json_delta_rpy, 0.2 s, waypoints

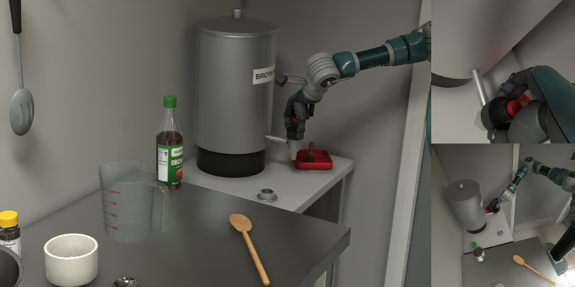R 510 -381 143, 1 1 -100, 64 -77 0, 38, tips 14 20 124, 25 73 125, 6 74 125, -9 40 59, -21 39 54. Base. Camera -51 1382 776, 39 -86 -35, -91 -42 3

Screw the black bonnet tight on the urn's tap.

{"arm": {"position": {"x": 0.4, "y": -0.9, "z": 0.2}, "rotation": {"roll": 0.1, "pitch": 0.6, "yaw": -11.5}, "grip": 0.24, "thumb": {"thumb_x": 4.5, "thumb_y": 35.8, "thumb_z": -12.4}, "index": {"index_x": -3.0, "index_y": -18.0, "index_z": -4.0}, "middle": {"middle_x": 0.5, "middle_y": -18.5, "middle_z": -6.1}, "ring": {"ring_x": -1.0, "ring_y": 0.1, "ring_z": -2.0}, "little": {"little_x": 0.3, "little_y": 0.3, "little_z": -1.3}}, "base": {"forward": 0.1, "left": 0.0, "turn_left": 0.0}}
